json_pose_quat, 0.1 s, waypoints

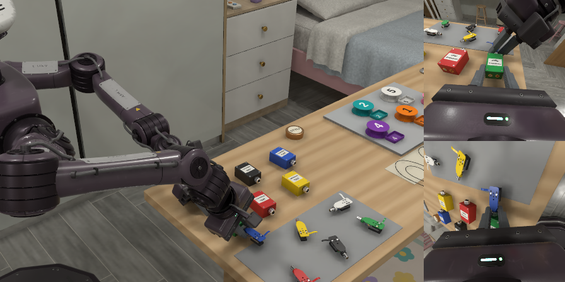R 384 -509 21, 53 4 -85, -83 -19 -52, 15. L 380 -442 24, 8 -92 -37, -100 -9 0, 40. Camera -225 -1129 803, 54 65 -54, 77 -64 0
{"right": {"position": [0.384, -0.509, 0.021], "rotation": [0.190, -0.746, 0.607, -0.198], "gripper": 0.015}, "left": {"position": [0.380, -0.442, 0.024], "rotation": [0.378, 0.612, -0.559, 0.412], "gripper": 0.040}}

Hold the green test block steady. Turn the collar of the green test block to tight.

{"right": {"position": [0.385, -0.508, 0.021], "rotation": [0.101, -0.753, 0.643, -0.097], "gripper": 0.010}, "left": {"position": [0.381, -0.442, 0.023], "rotation": [0.378, 0.612, -0.560, 0.411], "gripper": 0.035}}
